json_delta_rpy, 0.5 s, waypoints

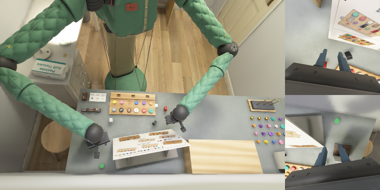R 746 -464 174, 12 0 -99, -5 -100 -1, 36. L 780 -3 106, 0 0 -100, -23 -97 0, 36. Base. Camera 918 -396 1143, -34 26 -90, 41 91 10

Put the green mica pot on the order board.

{"right": {"position": {"x": 94.7, "y": -48.8, "z": -121.6}, "rotation": {"roll": -0.3, "pitch": -2.6, "yaw": -3.0}}, "left": {"position": {"x": 0.0, "y": 0.1, "z": 0.1}}, "base": {"forward": 0.1, "left": 0.0, "turn_left": 0.0}}
